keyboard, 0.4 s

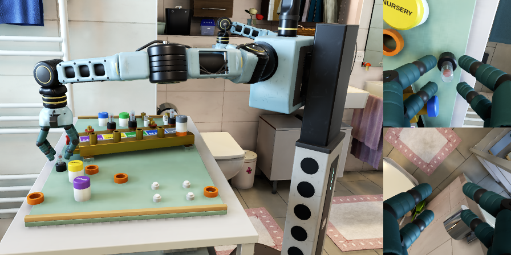R 151 244 1655, 0 100 0, -57 0 -82, 34, tips 18 -25 131, 19 25 131, -19 25 131, -19 -24 131. L -350 369 865, 1 100 -1, -96 0 -28, 23, tips 19 20 131, 19 -20 131, -19 -20 131, -19 20 131. Base. Camera 432, 1 31 95, 100 -4 0

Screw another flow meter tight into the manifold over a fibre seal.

R> x1 L> f23
